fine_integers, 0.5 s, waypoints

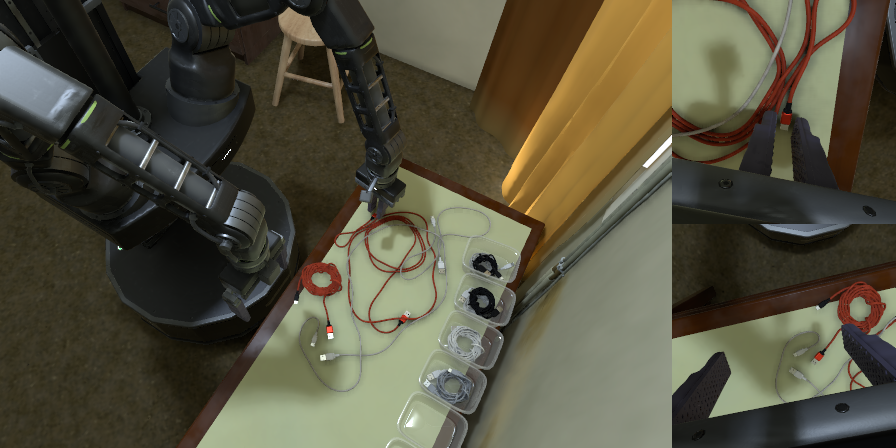R 433 -160 221, 0 0 -100, 0 100 0, 110. L 493 204 33, 0 0 -100, -98 17 0, 17. Camera 719 -361 1045, -25 41 -87, 86 52 0
43328,-16021,22057,-7,-31396,4,11000,49298,20395,3317,-20179,24062,38,1732

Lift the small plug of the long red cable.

43338,-16033,22044,-7,-31406,4,11000,49116,20914,2885,-20187,24066,59,1732
